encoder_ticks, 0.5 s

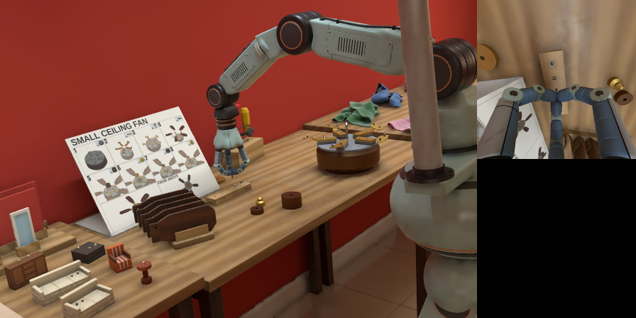R joints -1 66 55 0 54 -141, 660 18 68, 0 0 -100, -79 61 0, 3, tips 0 -9 133, 8 5 133, -9 5 133. Torso joints 314. Base. Camera -546 1193 617, 68 -68 -29, -73 -68 -11
2032,2799,2670,2050,2666,441,3,0,-9,133,8,5,133,-9,5,133,314,0,0,2048

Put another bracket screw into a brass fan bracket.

2148,2687,2803,2064,2656,517,0,0,-4,129,0,1,127,-1,1,127,314,0,0,2048
